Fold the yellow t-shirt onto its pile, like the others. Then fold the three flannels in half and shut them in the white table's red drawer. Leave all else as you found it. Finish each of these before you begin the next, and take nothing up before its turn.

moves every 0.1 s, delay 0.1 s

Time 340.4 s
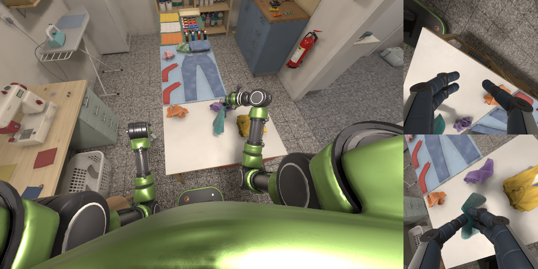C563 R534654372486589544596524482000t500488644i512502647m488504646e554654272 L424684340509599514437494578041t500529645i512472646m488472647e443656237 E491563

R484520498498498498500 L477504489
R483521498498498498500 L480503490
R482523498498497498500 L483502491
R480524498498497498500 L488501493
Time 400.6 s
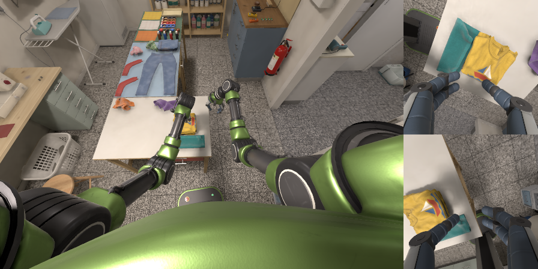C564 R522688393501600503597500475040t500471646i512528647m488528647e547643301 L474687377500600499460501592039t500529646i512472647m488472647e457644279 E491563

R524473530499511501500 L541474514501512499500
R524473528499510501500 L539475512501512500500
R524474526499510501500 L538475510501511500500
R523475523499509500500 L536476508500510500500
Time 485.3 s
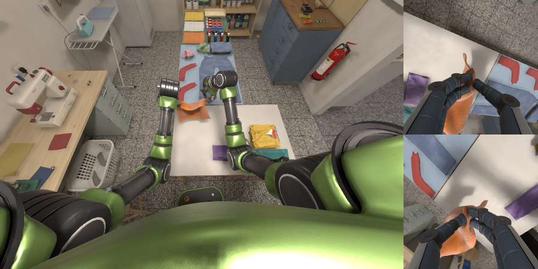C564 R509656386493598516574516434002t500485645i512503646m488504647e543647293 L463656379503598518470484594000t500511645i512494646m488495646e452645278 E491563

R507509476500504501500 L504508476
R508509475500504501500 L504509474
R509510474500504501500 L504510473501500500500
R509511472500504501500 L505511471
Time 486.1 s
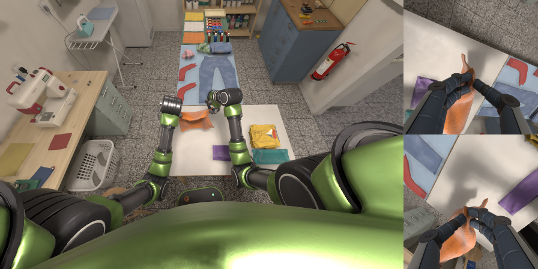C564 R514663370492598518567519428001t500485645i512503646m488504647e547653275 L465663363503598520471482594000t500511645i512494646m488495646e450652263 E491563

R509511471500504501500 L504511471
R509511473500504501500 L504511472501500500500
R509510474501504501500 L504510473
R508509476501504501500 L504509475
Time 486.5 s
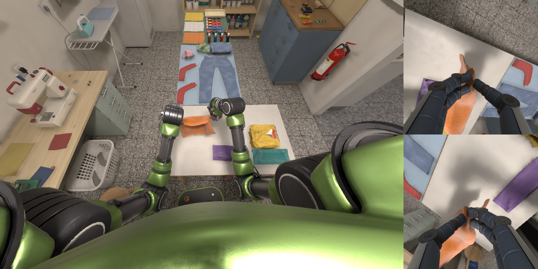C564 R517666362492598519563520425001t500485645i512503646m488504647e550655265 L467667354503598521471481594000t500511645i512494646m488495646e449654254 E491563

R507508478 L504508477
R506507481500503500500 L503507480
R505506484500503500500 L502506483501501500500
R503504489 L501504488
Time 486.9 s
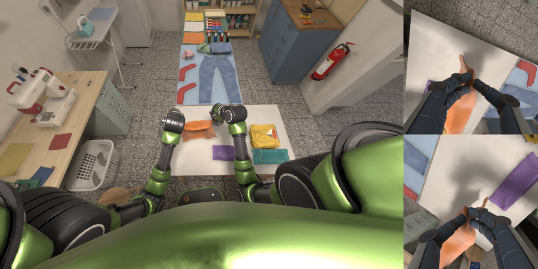C563 R519669356492598520560521423001t500485645i512503646m488504647e552656256 L468669348503598521471480594000t500511645i512494646m488495646e447656246 E491563

R502502493 L501502493
hold
hold
hold
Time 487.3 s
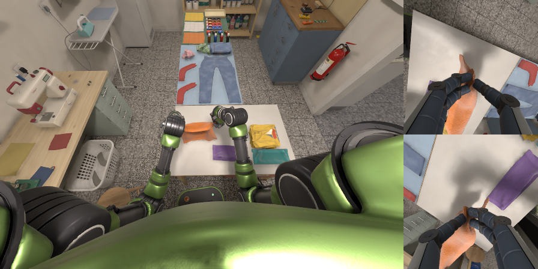C563 R520670353492598520559521422001t500485645i512503646m488504647e552656253 L468670346503598522472480594000t500511645i512494646m488495646e446656243 E491563

hold
hold
hold
hold
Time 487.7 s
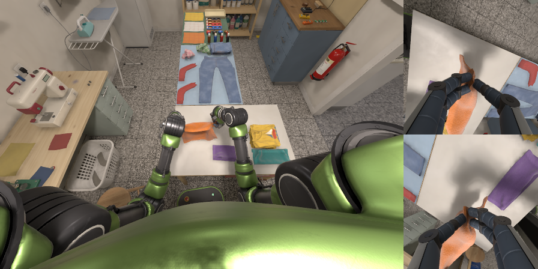C563 R520670353492598520559521422001t500485645i512503646m488504647e552656252 L468670346503598522472480594000t500511645i512494646m488495646e446656243 E491563

hold
hold
hold
hold
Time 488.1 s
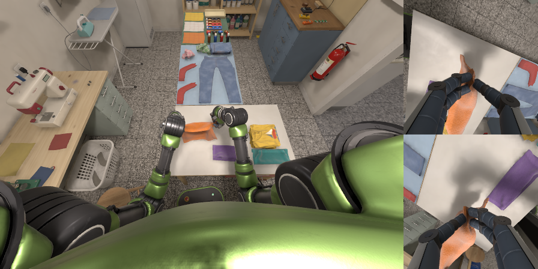C563 R520670353492598520559521422001t500485645i512503646m488504647e552656252 L469670346503598522472480594000t500511645i512494646m488495646e446656243 E491563

hold
hold
hold
hold
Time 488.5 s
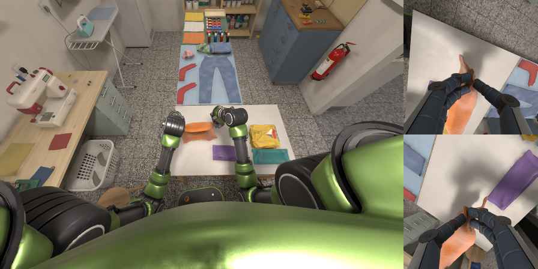C563 R520670353492598520559521422001t500485645i512503646m488504647e552656252 L469670346503598522472480594000t500511645i512494646m488495646e446656243 E491563

hold
hold
hold
hold
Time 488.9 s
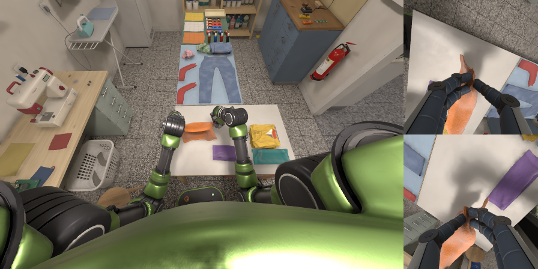C563 R520670353492598520559521422001t500485645i512503646m488504647e552656252 L469670346503598522472480594000t500511645i512494646m488495646e446656243 E491563

hold
hold
hold
hold
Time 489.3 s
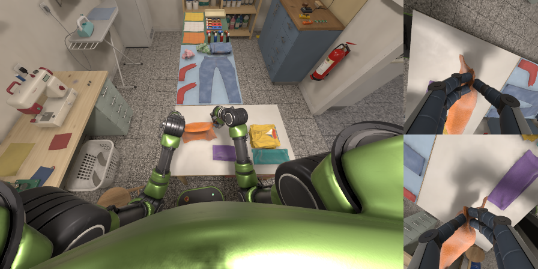C563 R520670353492598520559521422001t500485645i512503646m488504647e552656252 L469670346503598522472480594000t500511645i512494646m488495646e446656243 E491563

R499505500 L500504501
R499511502500501500500 L499508504499499501500
R498517503499501501500 L499513507
R498520505 L499515509498500500500
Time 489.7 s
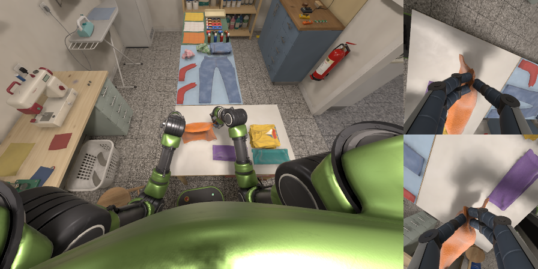C563 R520672354492598520559521422001t500485645i512503646m488504647e552656252 L468672347502598521472480594000t500511645i512494646m488495646e446656244 E491563

R498523506499502500500 L499517510498500500500
R498525508499502500500 L499519511498500500500
R498527509499502500500 L498520513498500500500
R498527510498502500500 L498521514
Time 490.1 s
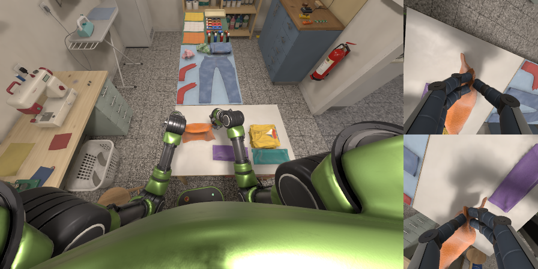C563 R519680356492598518558520421001t500485645i512503646m488504647e552656252 L468677350502598519472483594000t500511645i512494646m488495646e446656246 E491563

R497528512 L498522516498500500500
R497529514498501500500 L498523518498500500500
R497530515498501500500 L497524519498500499500
R497529517498501500500 L497524520498500499500
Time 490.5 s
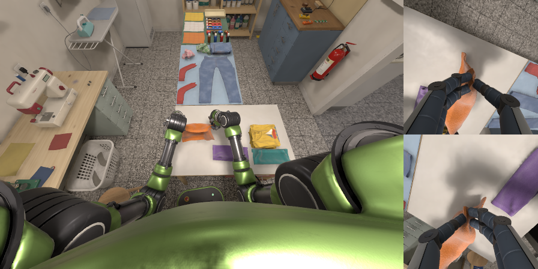C563 R518689360492598516557518419001t500485645i512503646m488504647e552656255 L468685356502599516472485595000t500511645i512494646m488495646e447655249 E491563

R496529519497500500500 L497524521498500499500
R496529521497500500500 L497524521498500500500
R496528523497500500500 L496524522498500500500
R496528523 L496524522498500500500
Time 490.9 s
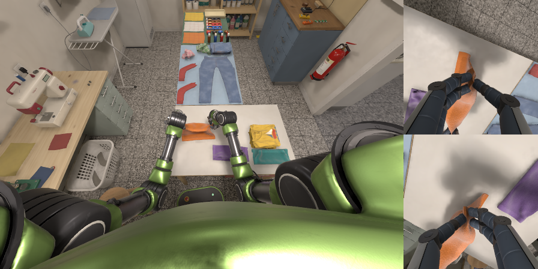C564 R517699367492599513556515419001t500485645i512503646m488504647e551656260 L467693362503599513472488595000t500511645i512494646m488495646e448654255 E491563

R496526524498500499500 L496523522497499500500
R496525525498500499500 L496522522
R496523526497500499500 L496520522498500499500
R496522526 L496519522498500499500
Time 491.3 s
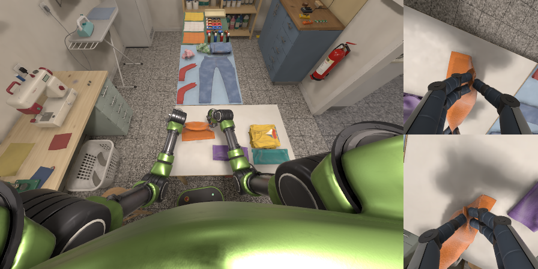C564 R516707375493599510557512418001t500485645i512503646m488504647e549655269 L465700370503599510471491595000t500511645i512494646m488495646e449652262 E491563

R496520525498500500500 L496518521
R496518524498500500500 L496517520498500500500
R497515522 L496515518
R497513521498501500500 L497513517499500500500
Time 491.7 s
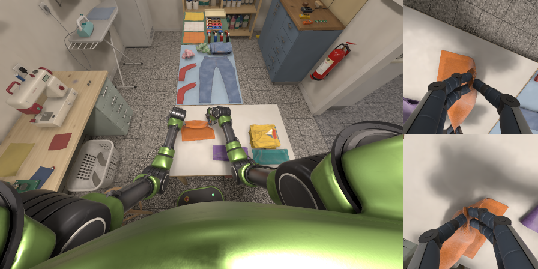C564 R515714383493600507557509418001t500485645i512503646m488504647e547652279 L464707376504600508471494596000t500511645i512494646m488495646e450650269 E491563

R497512519 L497511515499500500500
R498510517 L497509513499500500500
R498506511499500500500 L498506509
R499503506
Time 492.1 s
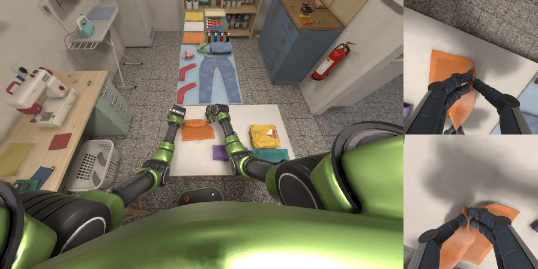C564 R514718389493600505556508418001t500485645i512503646m488504647e545649287 L463710381504600506471495596000t500511645i512494646m488495646e451647275 E491563

hold
hold
hold
hold
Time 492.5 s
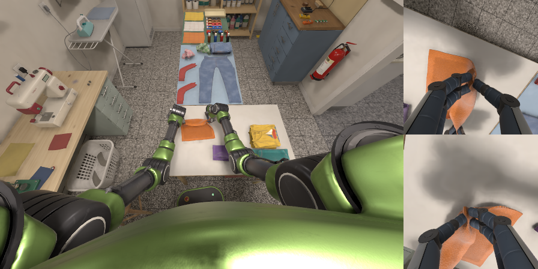C564 R514719390493600504556507418001t500485645i512503646m488504647e545648290 L463711382504600506472495596000t500511645i512494646m488495646e451646277 E491563

R500499497500501499500 L500500496499500499500
R501498494499502499500 L500501492498501499500
R501498491497502499500 L501502488497501499500
R502498490496503499500 L501503486496502499500
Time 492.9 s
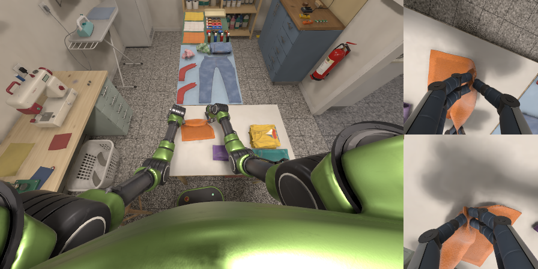C564 R514719389494600504556507417001t500485645i512503646m488504647e545648289 L463711381504600505472497596000t500511645i512494646m488495646e451646277 E491563

R502497489496503499500 L502504484495502499500
R502498487495504499500 L502506483495502499500
R502499486495504499500 L502507482494502499500
R502499485494503499500 L502508481494501499500
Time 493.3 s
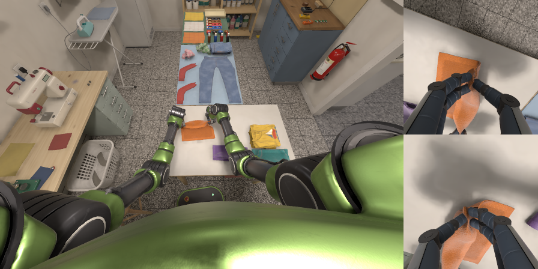C564 R515718386495600499553502415001t500485645i512503646m488504647e545649288 L464713376505600500474502597000t500511645i512494646m488495646e450647275 E491563

R502500484494502499500 L502510480494501499500
R502500483494501499500 L503512480494501499500
R502501483494501500500 L503514480494500499500
R502502483494500500500 L502515481494500500500
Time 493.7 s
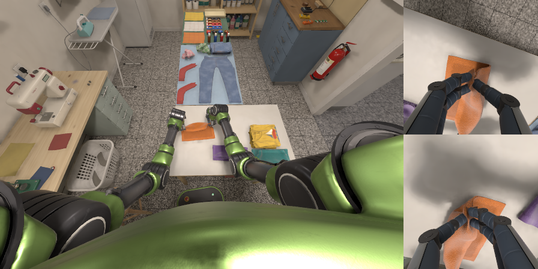C564 R515719381496600493551496414001t500485645i512503646m488504647e545650286 L465716371506600493475508596000t500511645i512494647m488495646e450648273 E491563

R502503484494500500500 L502515483495500500500
R502504484495500499500 L502515486496500500500
R502504485495500499500 L501515488496500499500
R502505486496500499500 L501515490496500499500
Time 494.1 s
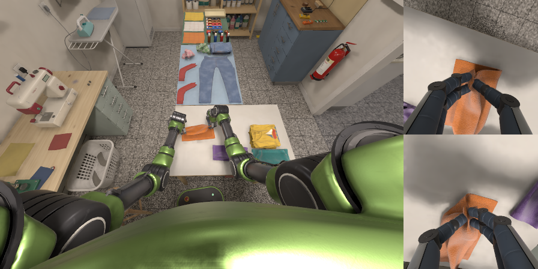C564 R516720376496599487551491414001t500485645i512503646m488504647e545650285 L465721365507599487475514596000t500511645i512494647m488495646e450649272 E491563

R501505488496500500500 L500514491
R501505490 L500512493497500500500
R501503493 L500508495
hold
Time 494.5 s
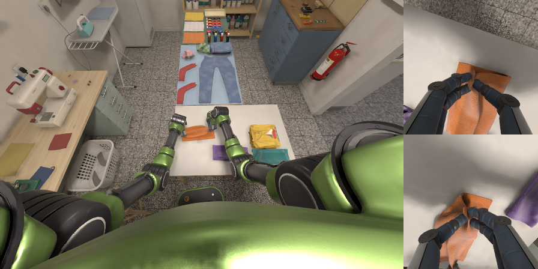C564 R516722372497598483551487415001t500485645i512503646m488504647e546651283 L466726363507598484475518595000t500511645i512494647m488495646e450649272 E491563

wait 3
Rt500523488i500485491m500482489
Rt500508495i500501497m500499496
Rt500490500i500520500m500519499
Rt500483501i500521501m500520500
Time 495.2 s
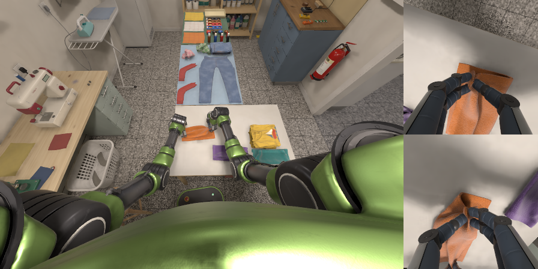C564 R517722372497598483551487415002t500486644i512504646m488505647e546651283 L466727363507598483475518595000t500511645i512494647m488495646e450648272 E491563

Rt500480502i500527501m500526500
Rt500488501i500516501m500516500
Rt500496500i500508500m500508500
hold
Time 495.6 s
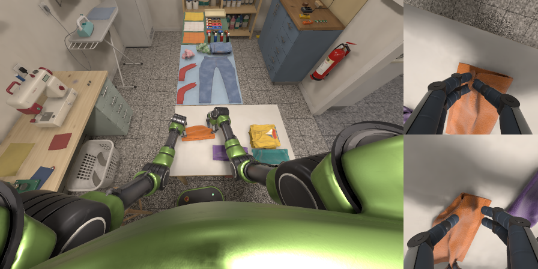C564 R517722372496598483551487415044t500468645i512529646m488529646e546651283 L466727363507598483475518595000t500511645i512494647m488495646e450648272 E491563

Rt500501500
hold
R500498499
hold
R501497498
R502495498
R503493498
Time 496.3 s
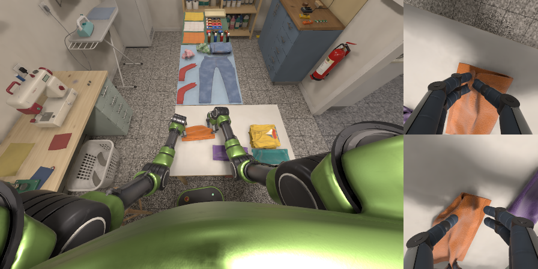C564 R517722372496598483551487415045t500468645i512531646m488531646e546651283 L466727363507598483475518595000t500511645i512494647m488495646e450648272 E491563

R503490497
R503488496501500499500
R504486495503500499500
R504485494504500498500
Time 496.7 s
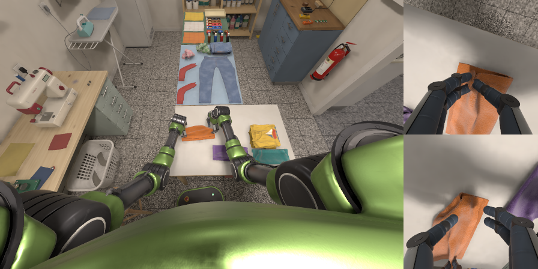C564 R518719371497598483551487415045t500468645i512531646m488531646e546651282 L466727363507598483475518595000t500511645i512494647m488495646e450648272 E491563

R504485493506500498500
R503484493506500498500
R503484492506500498500
R503484493505500498500
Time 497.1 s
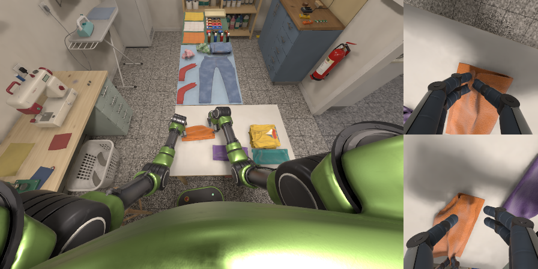C564 R519714370499599488550491414045t500468645i512531646m488531646e547653276 L466727363507598483475518595000t500511645i512494647m488495646e450648272 E491563

R503486493505500498500
R502489495
hold
hold
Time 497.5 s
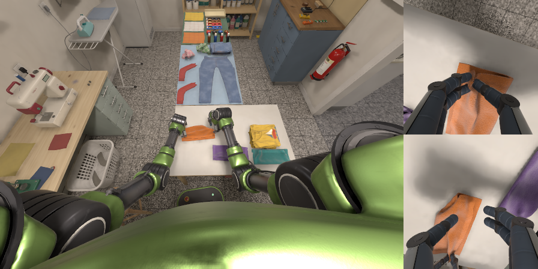C564 R520710368501600494550494414045t500468645i512531646m488531646e548654272 L466727363507598483475518595000t500511645i512494647m488495646e450648273 E491563

hold
L500500499
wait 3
L499500499
L499501498
L498503498
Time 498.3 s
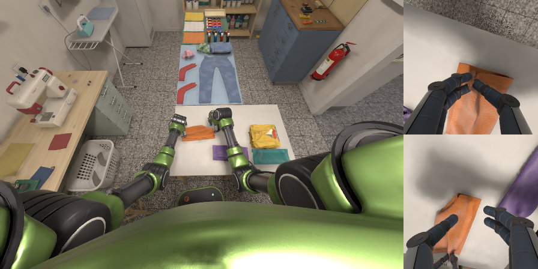C564 R520709368501600494550495414045t500468645i512531646m488531646e548654271 L466727363507598483475518595000t500511645i512494647m488495646e450648273 E491563

L498504498
L497504498
L498503498
L498502498
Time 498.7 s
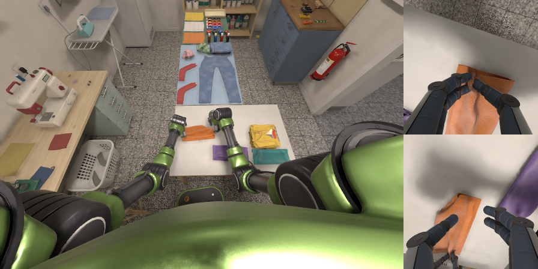C564 R520709368501600494550495414045t500468645i512531646m488531646e548654271 L465728362507598483475518595000t500511645i512494647m488495646e450648273 E491563

hold
hold
hold
Lt500475486i500520489m500521489
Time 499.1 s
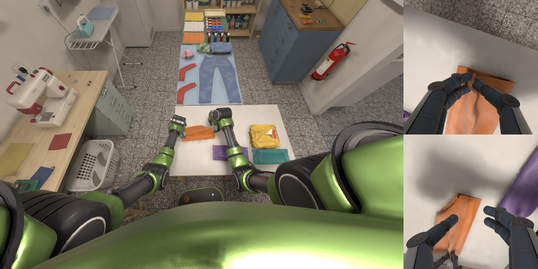C564 R520709368501600494550495414045t500468645i512531646m488531646e548654271 L465729362507598483475518595000t500511645i512494647m488495646e450648272 E491563

Lt500484491i500511493m500511493
Lt500503499i500493499m500492499
Lt500517501i500480500m500479500
Lt500520502i500478501m500477501
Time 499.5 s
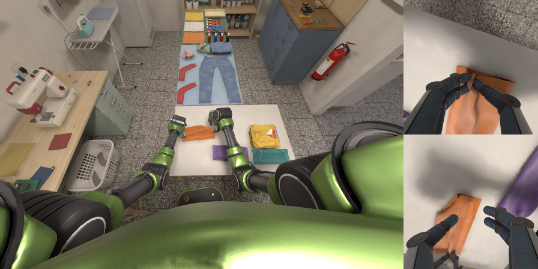C564 R520709368501600494550495414045t500468645i512531646m488531646e548654271 L465729362507598483475518595004t500512644i512491646m488491646e450648272 E491563

Lt500518502i500482501
Lt500507500i500492500m500492500
Li500498500m500498500
hold
